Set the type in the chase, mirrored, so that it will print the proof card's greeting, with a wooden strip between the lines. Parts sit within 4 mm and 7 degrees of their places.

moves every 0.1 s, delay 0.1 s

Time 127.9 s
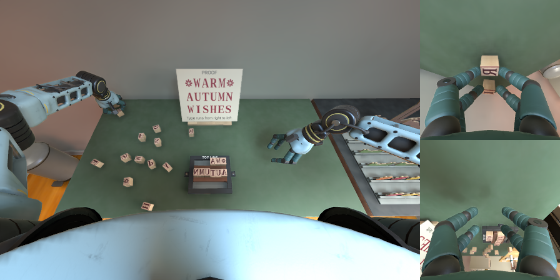C561 R564624305461592498506500400039t519473631i519527631m481528631r481472631e627551245 L380637376476592531420500440026t519521631i519478631m481481630r481519630e395556288 E500560

L500492499r500496499
L500484499
L501474499
L503467497
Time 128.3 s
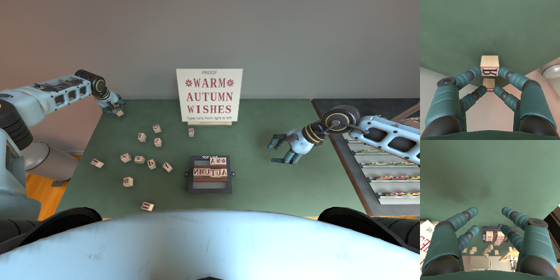C561 R564624305461592498506500400039t519473631i519527631m481528631r481472631e627551245 L380635376476592531420500440025t519520631i519479631m481487629r481514629e394555287 E500560

L513467491500497500500
L526472483500494499500
L541479473500490500500e490482489
L554486465499487500500e492485490
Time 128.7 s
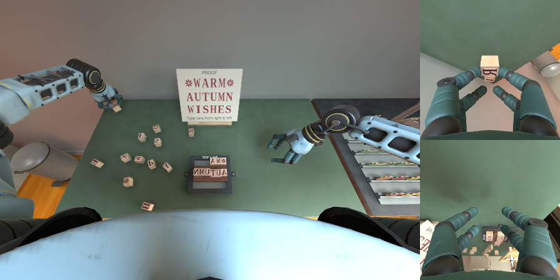C561 R564624305461592498506500400039t519473631i519527631m481528631r481472631e628551245 L384624374475592531422500437025t519520631i519479631m481487628r481513629e391550284 E500560

L563492460499485500500e496488494
L567496458500484499500e502491502
L568498457500484500500
L569500456499484500500
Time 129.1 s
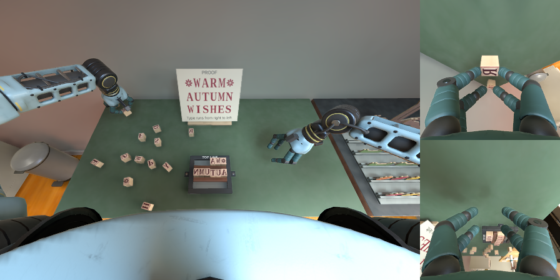C561 R564624305461592498506500400039t519473631i519527631m481528631r481472631e627552245 L403621362471592527433500426025t519520631i519479631m481487628r481513629e388545281 E500560

L570500456499484499500
L570501455499484499500
L570500455499484499500e526498525
L569500456499484500500e533498529
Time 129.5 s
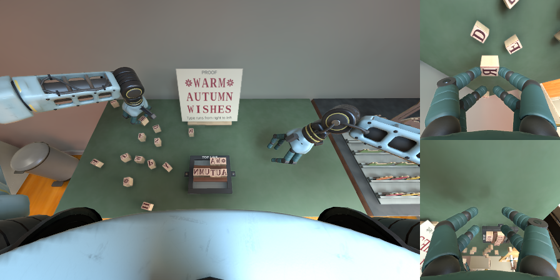C561 R564624305461592498506500400039t519473631i519527631m481528631r481472631e627551245 L426620347466592521448500415025t519520631i519479631m481487628r481513629e392544286 E500560

L569500456499484500500e538499530
L569501455499484500500
L570501455499484499500
L570500455500484499500
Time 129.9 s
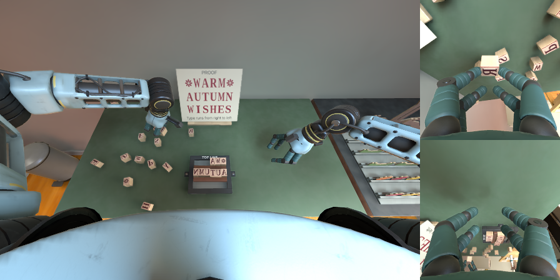C561 R564624305461592498506500400039t519473631i519527631m481528631r481472631e627551245 L449620332463592514464500407025t519520631i519479631m481487628r481513629e404544295 E500560

L570501455500484499500
L569501456499484499500e560511521
L566503457499484499500
L561506460499485499500
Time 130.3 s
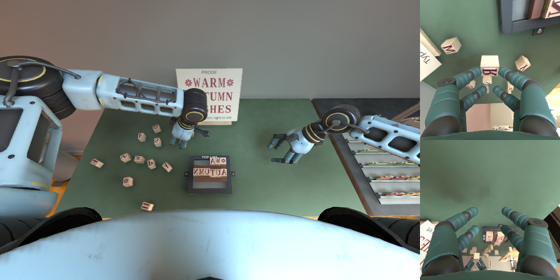C561 R564624305461592498506500400039t519473631i519527631m481528631r481472631e627551245 L472620318461592508482501402025t519520631i519479631m481487628r481513629e421547303 E500560

L551511466500488499500
L540515473500491499500
L524512483
L511507491500497499500
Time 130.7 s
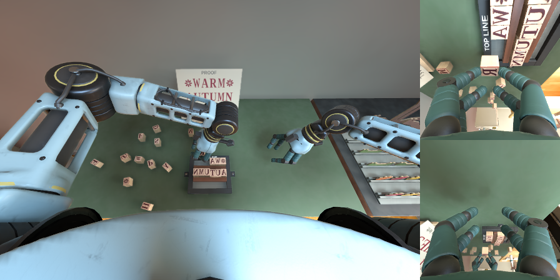C561 R564624305461592498506500400039t519473631i519527631m481528631r481472631e627552246 L490624306460592502497500400025t519520631i519479631m481487628r481513629e438552306 E500560

L503502496
hold
hold
hold
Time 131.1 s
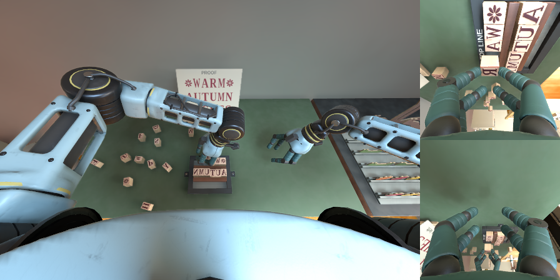C561 R564624305461592498506500400039t519473631i519527631m481528631r481472631e627551246 L493625304461592501500500400025t519520631i519479631m481487628r481513629e441554306 E500560

L499506497500501500500
L498513496
L498516496
L499515497
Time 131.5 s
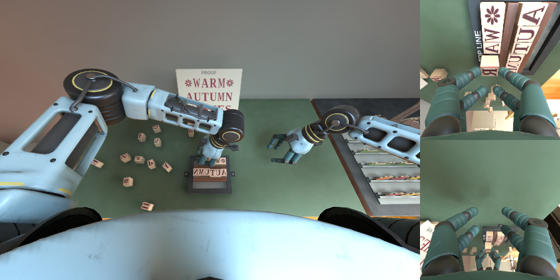C561 R564624305461592498506500400039t519473631i519527631m481528631r481472631e627551246 L493628303461592501499500400025t519520631i519479631m481487628r481513629e441555306 E500560

L499510497
L499506497
L499503497
L499502497
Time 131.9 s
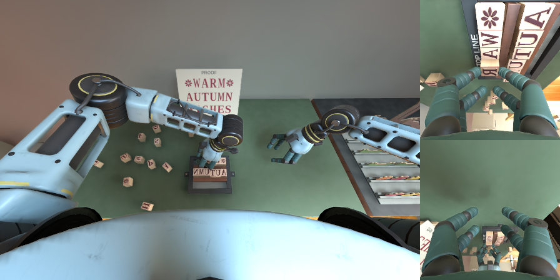C561 R564624305461592498506500400039t519473631i519527631m481528631r481472631e627551246 L493632303461592501499500400025t519520631i519479631m481487628r481513629e442557306 E500560

L500504498
L500507498
L501508499
L501507500
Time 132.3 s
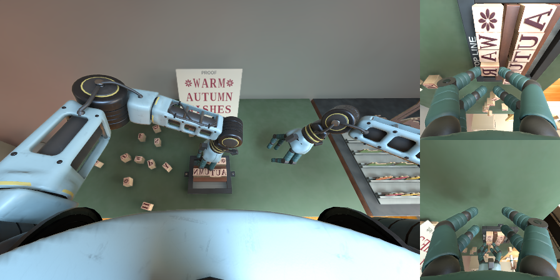C561 R564624305461592498506500400039t519473631i519527631m481528631r481472631e627551246 L493633302461592501499500400025t519520631i519479631m481487628r481513629e442558306 E500560

L501504500
L500503500
hold
hold
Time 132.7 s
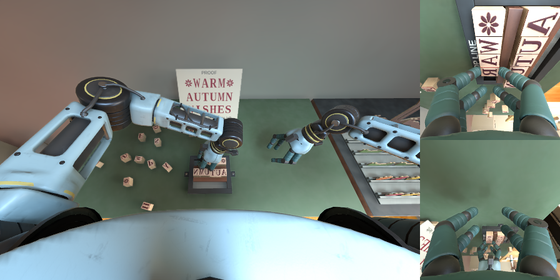C561 R564624305461592498506500400039t519473631i519527631m481528631r481472631e627552246 L494635303461592501499500400025t519520631i519479631m481487628r481513629e443559306 E500560

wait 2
Lt500495499i500507498
Lt500498500i500502500
Lt500501500i500499500m500499500r500501500
Lt500503500i500497500m500497500r500503500
Lm500496500r500504500
Lt500503500
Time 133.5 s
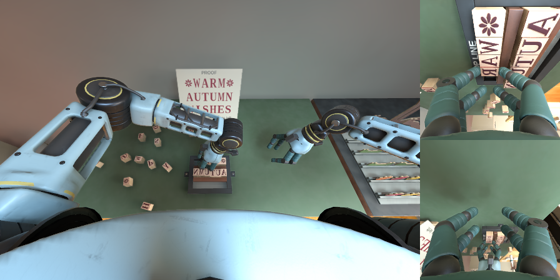C561 R564624305461592498506500400039t519473631i519527631m481528631r481472631e627552246 L494635303461592501499500400028t518521631i519477631m481486628r481514629e443559306 E500560

Li500501500
Li500501500
L499499499
L499495499e502493501
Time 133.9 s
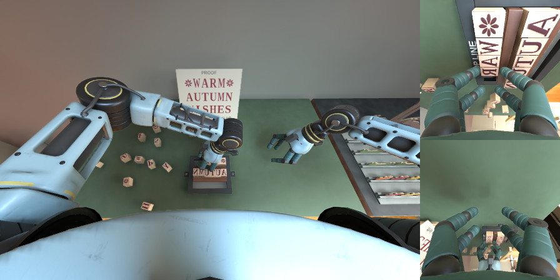C561 R564624305461592498506500400039t519473631i519527631m481528631r481472631e627551246 L494635303461592501499500400031t518524631i519476631m481483628r481517629e443559306 E500560

R497499500 L499489500e501492501
R487500504 L499482500m500496501r500504501e499490501
R474501509 L498477502500501500500t500503500i500496500m500491502r500509502e497489501
R458501515 L491478511500509500500m500490502r500509502e490486501
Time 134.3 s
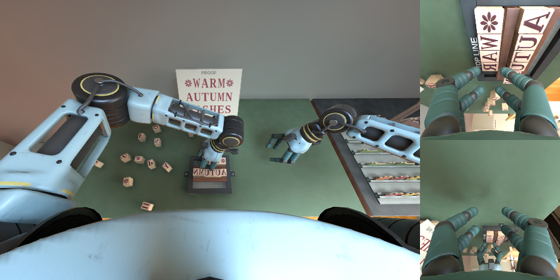C561 R562625306461592498506500400039t519473631i519527631m481528631r481472631e627552247 L494631303461592501499500400032t518524631i519476631m481482629r481518629e443557306 E500560

R446501520 L482483522500518500500t500503500r500507502e482484501
R437500523 L470488534500530500500r500504501e472480501
R433499525e468497565 L461492542500540500500
R430498525e459495565 L456494543500547501500r500502500
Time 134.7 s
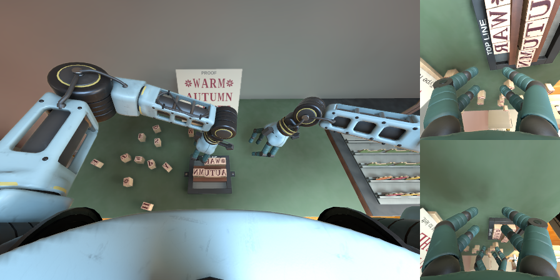C561 R544625313462592497506500400039t519473631i519527631m481528631r481472631e622550264 L488626311462592510475500403038t518528631i519473631m481474630r481526631e437552306 E500560

R430498525 L454496540501551501500
R430499525 L453498532501553500500
R430499525 L453499524500553500500
R430499525 L453499514500553500500e435486466
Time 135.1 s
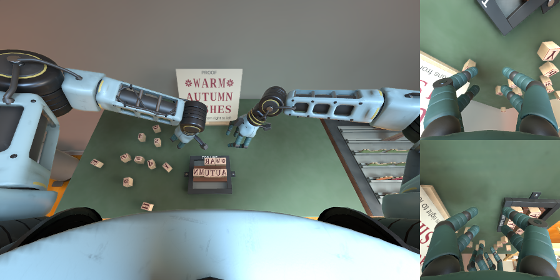C561 R522625322462592497506499400039t519473631i519527631m481528631r481472631e608549285 L473625325475592530425501434039t518528631i519473631m481473631r481528631e420544302 E500560

R430498525 L453499506500553501500
R430498525 L455499496500554500500e430501444
R431499525 L456499487500554500500e429517430
R434501524 L455499477501554500500e434528415
